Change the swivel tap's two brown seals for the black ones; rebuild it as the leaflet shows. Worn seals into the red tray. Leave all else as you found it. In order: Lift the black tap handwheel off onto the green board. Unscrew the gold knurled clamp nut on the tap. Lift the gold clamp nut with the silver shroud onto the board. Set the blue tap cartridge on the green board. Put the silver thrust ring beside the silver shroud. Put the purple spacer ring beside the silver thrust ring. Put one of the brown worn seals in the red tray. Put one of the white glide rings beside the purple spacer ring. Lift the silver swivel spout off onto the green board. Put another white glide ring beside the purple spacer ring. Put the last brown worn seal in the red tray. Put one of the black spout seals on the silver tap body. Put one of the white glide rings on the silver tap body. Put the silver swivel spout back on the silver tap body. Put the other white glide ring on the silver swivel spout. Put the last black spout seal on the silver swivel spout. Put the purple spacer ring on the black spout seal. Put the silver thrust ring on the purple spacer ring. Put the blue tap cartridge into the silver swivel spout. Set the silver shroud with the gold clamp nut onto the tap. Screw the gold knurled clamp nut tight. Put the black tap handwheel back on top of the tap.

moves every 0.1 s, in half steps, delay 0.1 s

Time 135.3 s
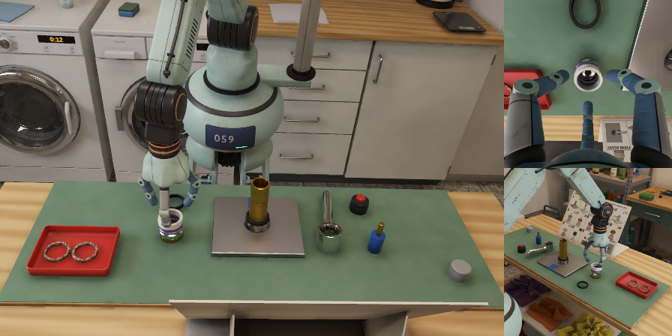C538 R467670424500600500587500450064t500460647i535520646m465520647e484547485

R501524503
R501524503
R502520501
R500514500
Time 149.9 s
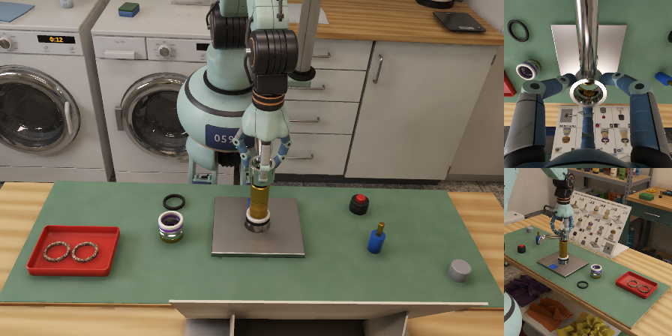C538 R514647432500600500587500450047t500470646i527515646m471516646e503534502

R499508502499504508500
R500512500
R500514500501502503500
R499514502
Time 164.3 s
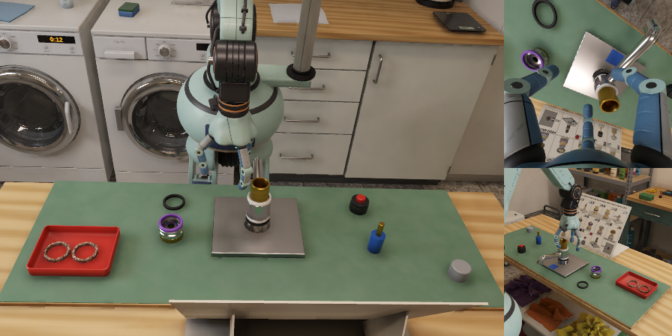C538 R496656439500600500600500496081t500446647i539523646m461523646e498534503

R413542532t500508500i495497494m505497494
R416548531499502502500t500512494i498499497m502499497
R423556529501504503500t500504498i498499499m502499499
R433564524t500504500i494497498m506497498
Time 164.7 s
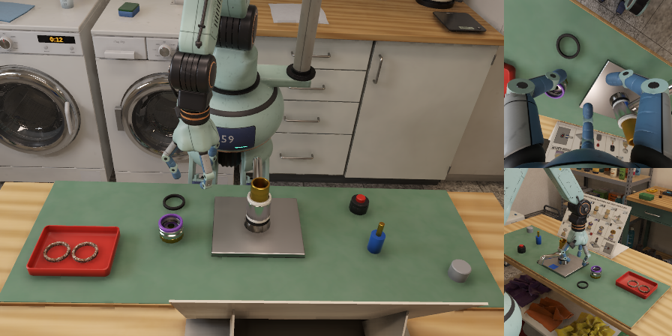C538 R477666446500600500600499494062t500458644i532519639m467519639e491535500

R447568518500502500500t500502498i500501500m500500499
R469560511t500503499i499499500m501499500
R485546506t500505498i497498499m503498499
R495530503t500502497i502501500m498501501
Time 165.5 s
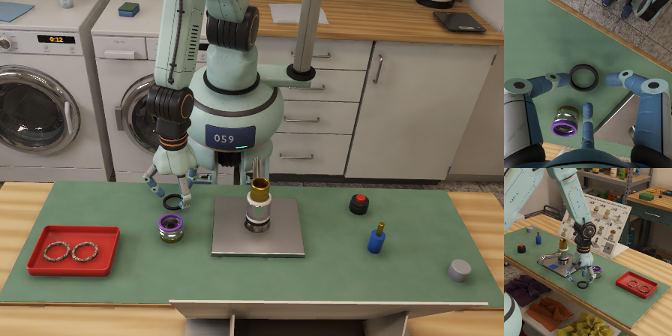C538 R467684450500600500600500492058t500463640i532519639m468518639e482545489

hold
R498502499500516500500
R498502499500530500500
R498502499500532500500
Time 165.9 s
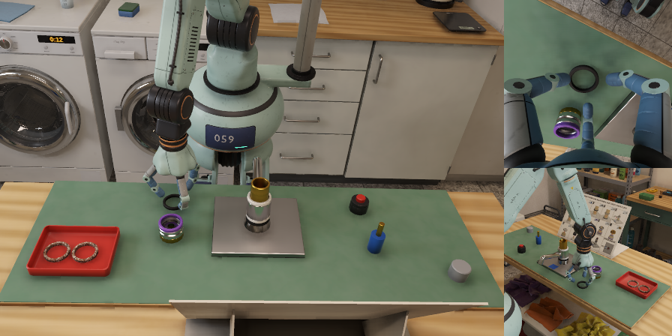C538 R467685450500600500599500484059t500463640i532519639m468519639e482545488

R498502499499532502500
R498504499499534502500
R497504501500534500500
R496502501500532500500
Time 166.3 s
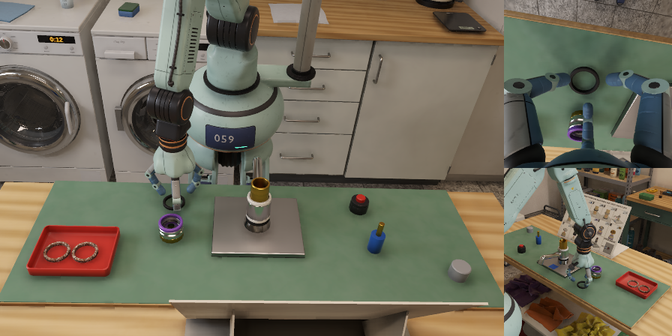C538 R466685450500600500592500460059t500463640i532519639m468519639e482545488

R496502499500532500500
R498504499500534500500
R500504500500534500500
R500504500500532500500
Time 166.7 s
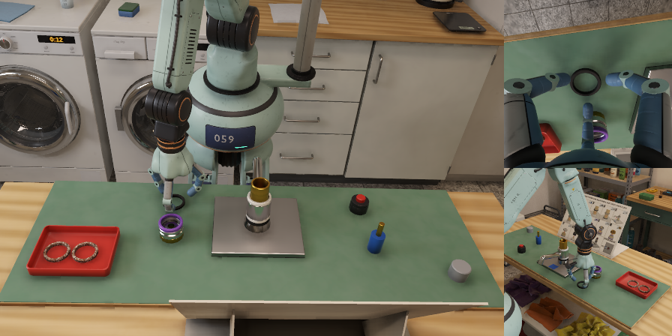C538 R466686449500600500580500440059t500463640i532519639m468519639e481546487

R498504499500532500500
R496506499500530500500
R497510501500526500500
R497512501500516500500
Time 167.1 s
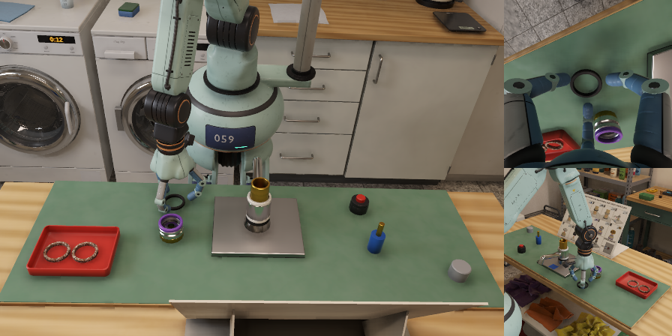C538 R465687449500600500561500421059t500463640i532519639m468519639e481547486

R498514499
hold
hold
hold
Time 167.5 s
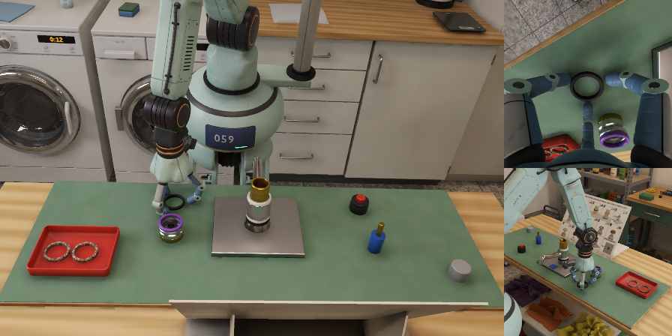C538 R465689449500600500558500418059t500463639i532519639m468519639e480548485

hold
R500510500t500502498i496497494m504498494
R500518500t500505494
R500522500i496498495m504497495
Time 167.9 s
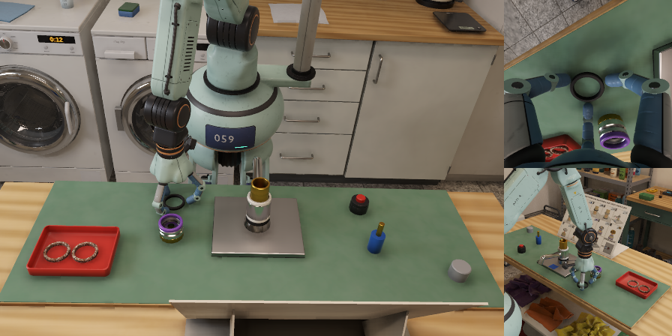C538 R465689449500600500558500418057t500463638i531518638m468518638e480548485

R503520497t500504497i496498498m504498498
Ri499500500m504497499
R503514497t500504500m505497500
Rt500504501i501501501
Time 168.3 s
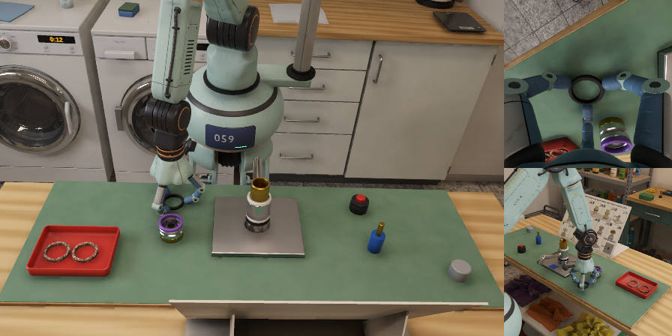C538 R465691450499600500558501418049t500465633i528515632m472515632e480549483

Rt500503502i497499499m503500499
Rt500505502i494498498m505498498
hold
R503510497t500505501m505497499
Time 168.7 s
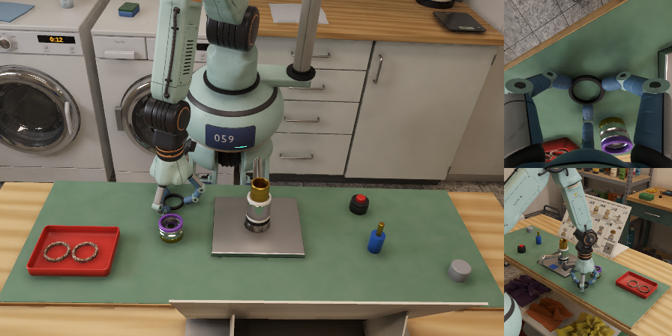C538 R465691450499600500558501418047t500466633i527515632m474515632e480549483

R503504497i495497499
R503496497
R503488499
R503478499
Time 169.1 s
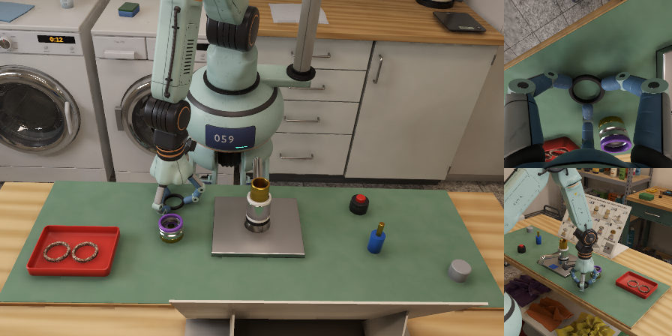C538 R465690449500600500558501418047t500467635i526515632m474515633e480549484

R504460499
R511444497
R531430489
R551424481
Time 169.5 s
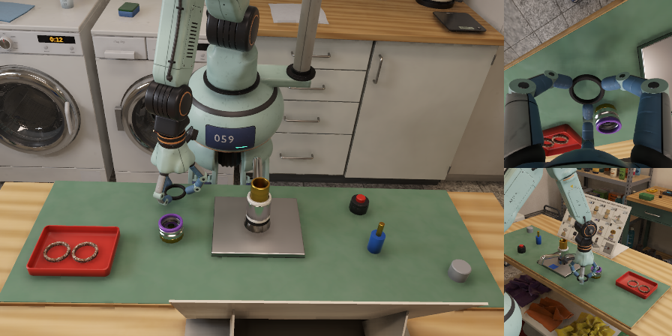C538 R467680449500600500558500418044t500468634i525514632m475514632e482544489

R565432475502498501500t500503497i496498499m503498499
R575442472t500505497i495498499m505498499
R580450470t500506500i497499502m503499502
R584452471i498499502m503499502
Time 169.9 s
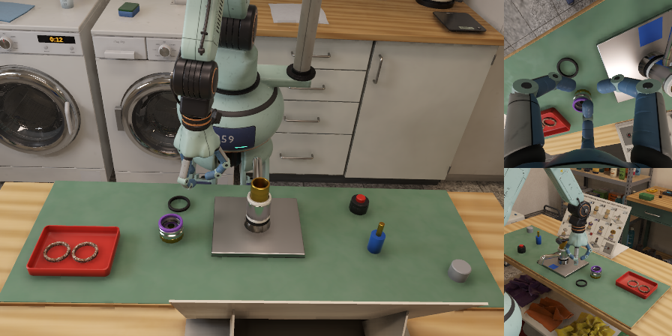C538 R482666443499600500559501419032t500473631i519511631m480511631e491537498

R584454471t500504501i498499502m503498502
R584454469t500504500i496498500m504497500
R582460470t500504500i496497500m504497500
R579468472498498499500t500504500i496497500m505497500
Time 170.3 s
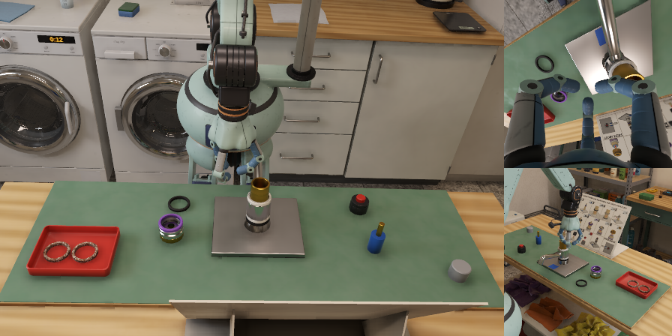C538 R501655436500600500559501419023t500479633i516510633m484509633e498535501

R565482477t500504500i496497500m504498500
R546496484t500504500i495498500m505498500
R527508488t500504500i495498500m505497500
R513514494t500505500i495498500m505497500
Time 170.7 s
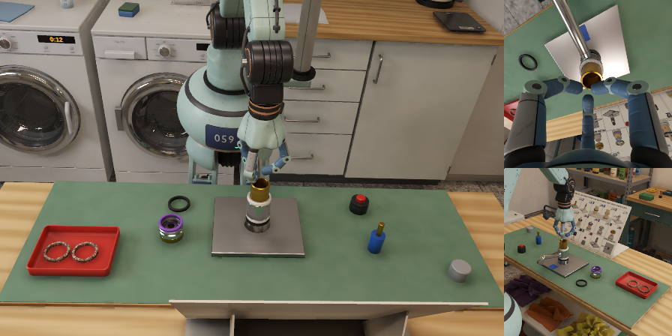C538 R513652432499600500559500419013t500484633i512507633m489507633e502536500

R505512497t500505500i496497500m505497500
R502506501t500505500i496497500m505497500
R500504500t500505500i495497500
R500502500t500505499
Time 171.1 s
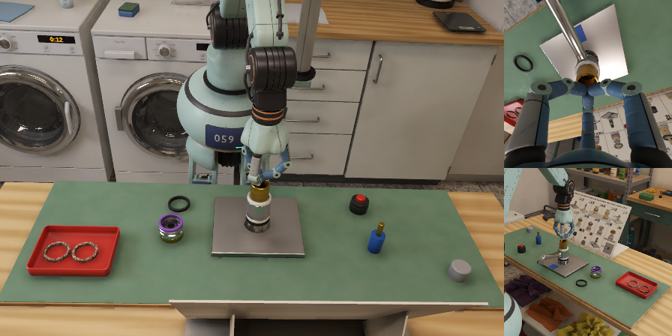C538 R515655431500600500559500420001t500490633i507504633m494503634e503537498

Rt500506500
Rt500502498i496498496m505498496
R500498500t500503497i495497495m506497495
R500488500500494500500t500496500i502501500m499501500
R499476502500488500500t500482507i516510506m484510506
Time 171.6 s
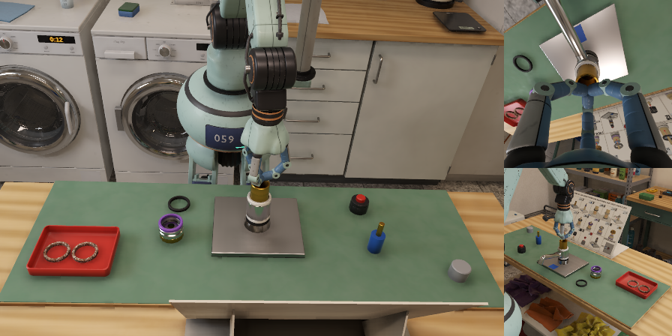C538 R515655431500600500559500420000t500492633i507504634m494503634e503537498

R499462502500480500500t500473509i526516508m473516508
R499452502502472501500t500475507i525514507m475515507
R499446502502468501500t500483503i516509503
R499448502500468500500
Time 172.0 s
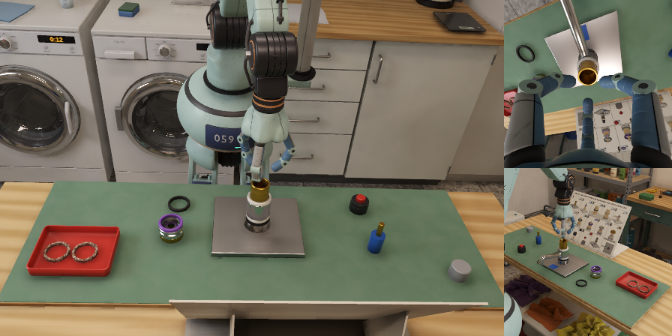C538 R514647431500600500571500429048t500468641i528516641m472516641e503534502

R499456502500474500500t500496501
R499466502500480500500t500500499
R500474500500484500500t500500499
R500482500502490501500
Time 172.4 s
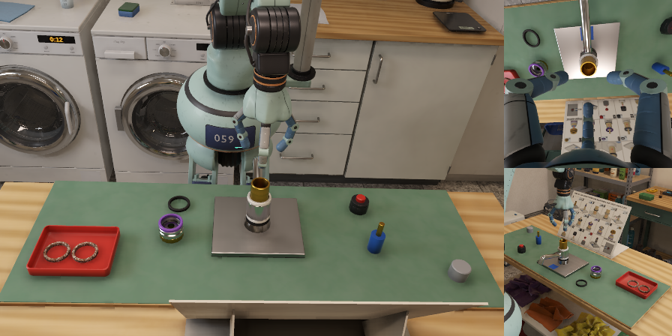C538 R514637432500600500584500445064t500460643i534520642m466520642e502532507

R500490500502494501500
R498494499500496500500
hold
hold
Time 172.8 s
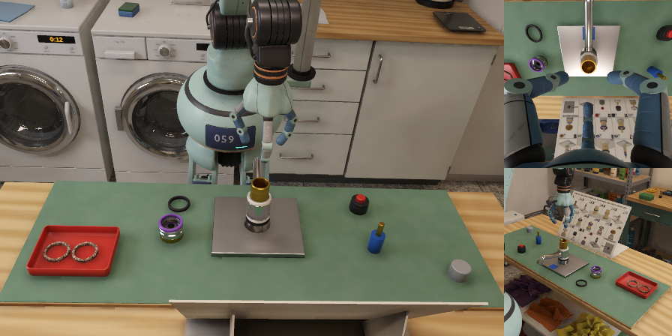C538 R514634432500600500587500450064t500460642i535520642m466520642e502531508

hold
R491510503500496500500t500502498i498499497m501499497
R478522509500494500500t500503499i497498499m502498499
R459540516501490498500t500506499i494496499m506497499
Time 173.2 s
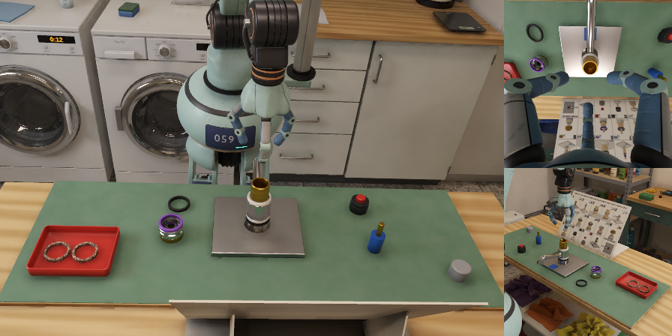C538 R513636433500600500588500452061t500461641i533519641m467519641e501531508

R441556520501484498500t500501500i499500500m501500500
R431564523500482500500t500502499i496498498m503498498
R429570525499482502500t500502499i496498498m503498498
R429570525500482500500t500498499i502501499m498501499
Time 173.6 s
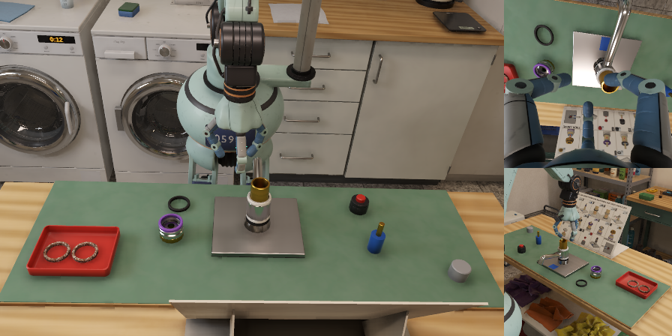C538 R500648437500600500593500462053t500464640i529517640m470517640e498532507

R426570526500480500500
R426570526499480502500
R426572526499482502500t500499500
R433574524500482500500
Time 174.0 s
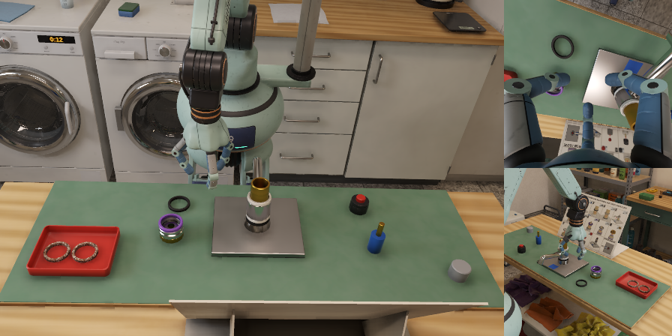C538 R483664443500600500597500477058t500462639i532518639m468518639e493535501

R438574521500482500500
R453564516499486502500
R471548511499490502500
R485534506499492502500
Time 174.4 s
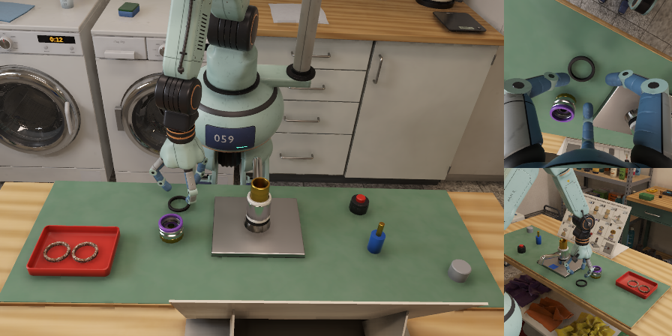C538 R472677447501600500599499487059t500462639i532518639m468519639e486541492

R493524502
R497514501500498500500
R499508502500498500500
R500504500
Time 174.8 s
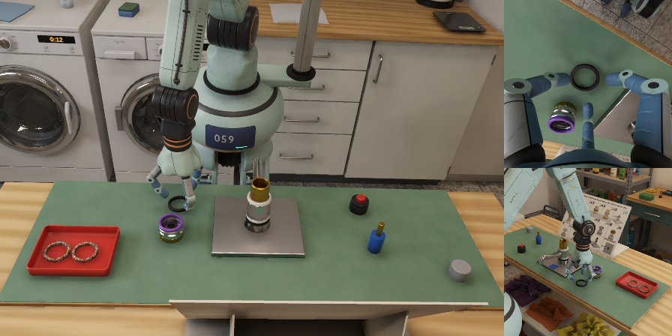C538 R470683448500600500600500491059t500462639i532518639m468519639e484544488

hold
hold
hold
R497508501
R495514503
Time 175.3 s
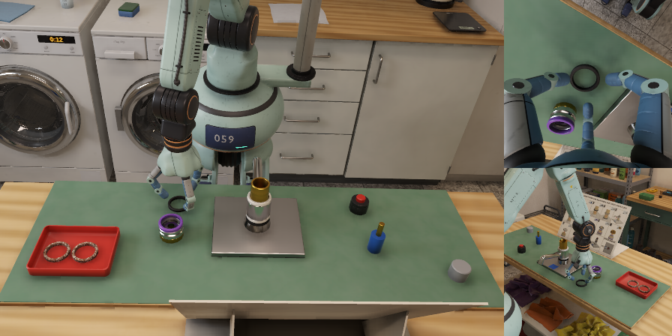C538 R470684448500600500600500492059t500462639i532518639m468519639e484545488

R496518501
R497520501
R499518502
R500512500
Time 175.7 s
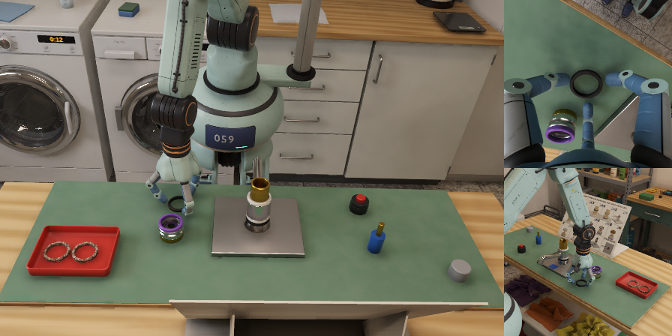C538 R469688448500600500600500492059t500462639i532518639m468519639e483547485

R500506500
hold
R500502500
Rt500501499
R500504500t500503498i496498494m504498494
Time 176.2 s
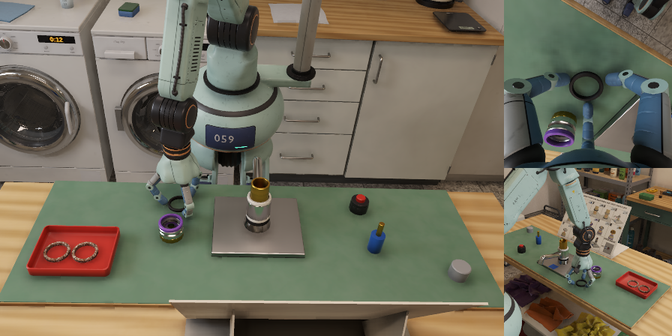C538 R469689448500600500600500492059t500462639i532518639m468519639e482548484

R500510500t500506493
R500516500t500504495i496498495m504498495
R502518501i496498498m504498498
R502514501t500502499i501500500m504497499
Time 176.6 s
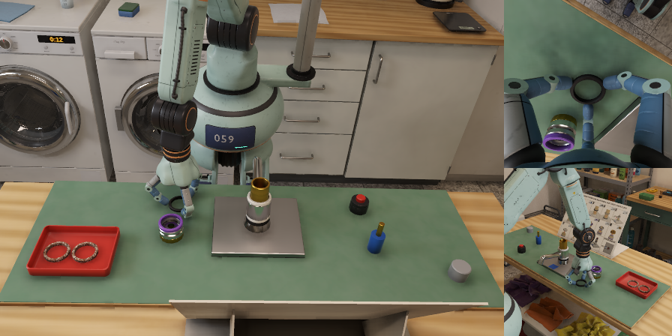C538 R468691448500600500600500492050t500467633i528516633m472517633e482549483

R502514501m502499500
Rt500504500i500500501m500499500
Rt500501503i498499500m502499500
Rt500503502i495498499m504497499
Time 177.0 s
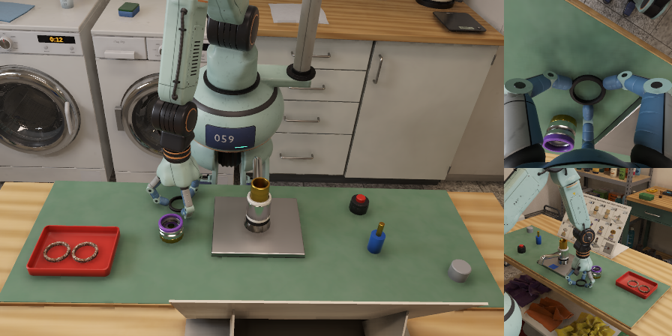C538 R468691448500600500600500492049t500467632i528516632m473516632e482549483

Ri494497499m505497499
Rt500503501m505496499
R502510501
R502504501
R502496501
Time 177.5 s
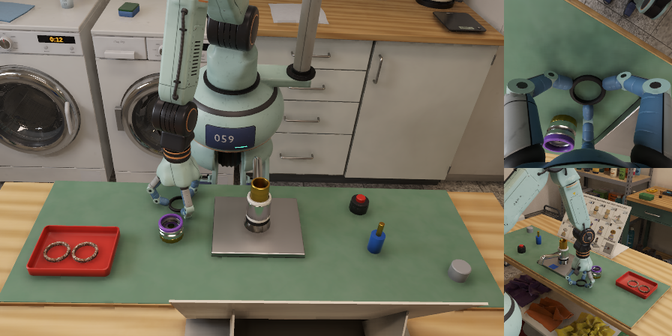C538 R468691448499600500600501492047t500467633i527515632m473516632e482549483

R502488501
R502478501t500504499m505498498
R507460498500508500500
R514444496500520500500
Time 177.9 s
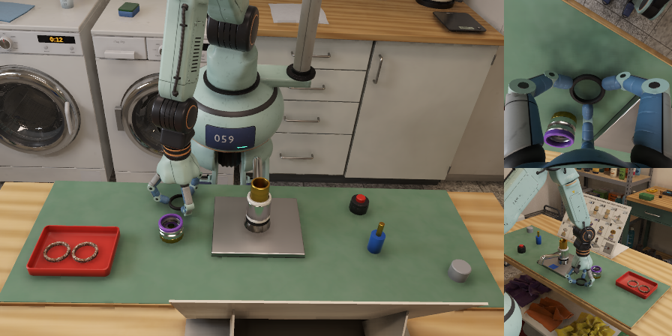C538 R469688448500600500600500492047t500467634i527515633m473515633e483548485

R531434489500528500500i495497498
R550432483500532500500
R563438477500534500500
R568444474500536500500
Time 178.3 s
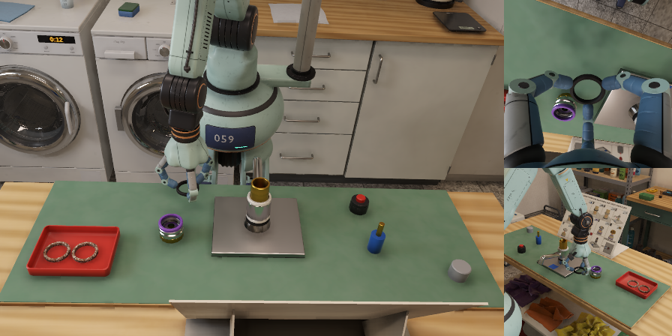C538 R476675446500600500596500473047t500468634i527515633m474515632e488540494

R572448474500536500500
R574452474501534498500
R574454474501534498500
R575452472500536500500
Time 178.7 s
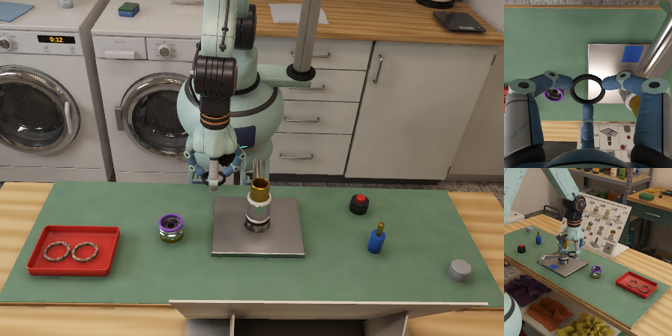C538 R491663440499600500586500448047t500468634i527515633m474515632e495536499

R573456472500534500500
R570464475501532498500
R559478480501526498500
R546492484501520498500
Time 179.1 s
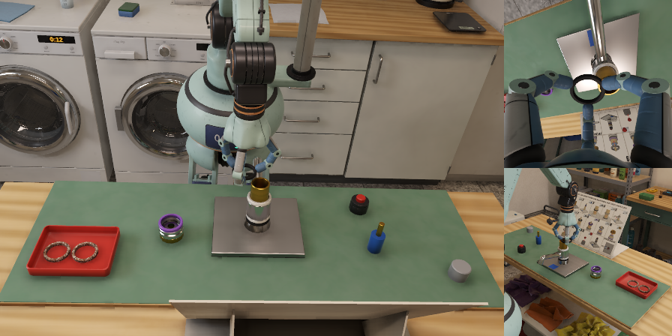C538 R508653434499600500569501428047t500468634i527515633m474515632e501535501

R527506488498514499500
R515512494500508500500
R504512499501504498500
R501508498
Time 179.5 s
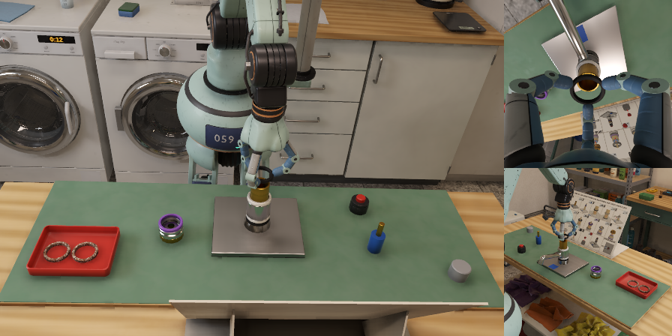C538 R515654431499600500560501420047t500468634i527515633m474515632e503536499

R500504500498502499500
hold
R500500500500500500500
R500500500
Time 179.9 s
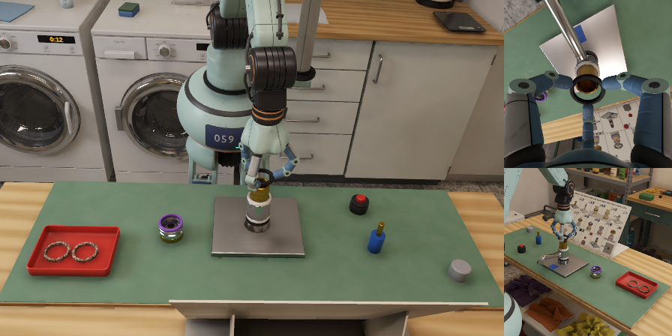C538 R515655431500600500559500419047t500468634i527515633m474515632e503537498

hold
R497506501
R497512501500498500500
R498514499500484500500
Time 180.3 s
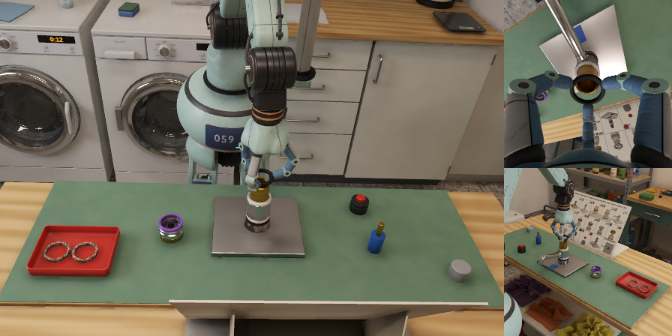C538 R515655431500600500559500420047t500468634i527515633m474515632e503537498

R500512500500468500500t500504498i496497499m504497499
R500508500500462500500
R500504500500462500500
R500504500500462500500
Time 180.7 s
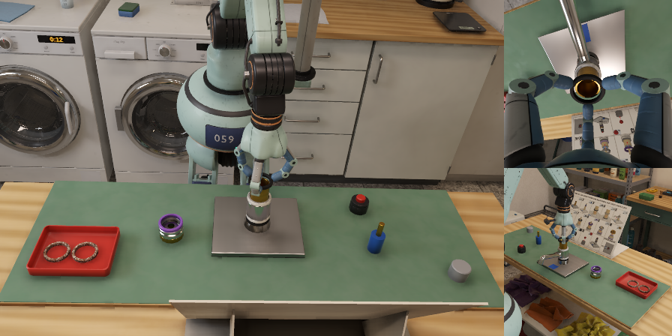C538 R514658431500600500571500430047t500468634i527515633m474515633e503538497

R501506503500462500500
R502506501500462500500
R500504500500464500500
R500506500500462500500
